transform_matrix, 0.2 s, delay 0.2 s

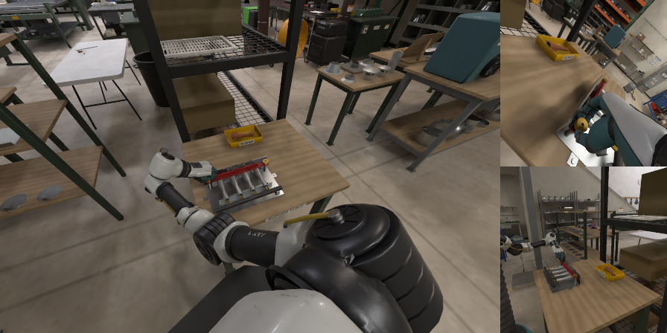R 540 -248 72, -2 -12 -99, -11 -99 12, 18, tips 16 32 124, 24 65 125, 6 66 125, -10 40 64, -21 39 58. Base. Head -42 47. Camera 52 -56 682, 50 -46 -73, -67 -74 0
matrix: 0.993 -0.113 -0.016 0.540 -0.115 -0.986 -0.121 -0.248 -0.002 0.122 -0.993 0.072; gripper: 0.018; thumb: 0.016 0.032 0.124; index: 0.024 0.065 0.125; middle: 0.006 0.066 0.125; ring: -0.010 0.040 0.064; little: -0.021 0.039 0.058
base: 0.000 0.000 0.000
head: -0.740 0.820

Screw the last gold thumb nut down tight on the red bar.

matrix: 0.975 -0.221 -0.023 0.540 -0.222 -0.970 -0.098 -0.248 -0.001 0.101 -0.995 0.073; gripper: 0.004; thumb: 0.017 0.052 0.117; index: 0.022 0.052 0.121; middle: 0.006 0.056 0.122; ring: -0.010 0.040 0.059; little: -0.021 0.040 0.054
